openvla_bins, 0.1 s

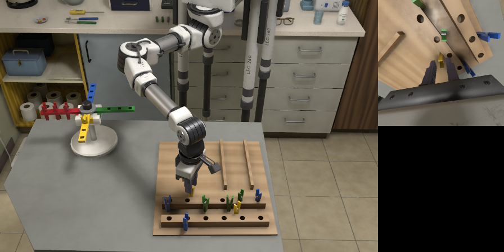R 6 184 1256, 0 76 65, -43 59 -68, 24. Base. Camera 1030, 0 -76 -64

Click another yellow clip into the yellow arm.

128 130 130 128 128 128 56 128 128 128
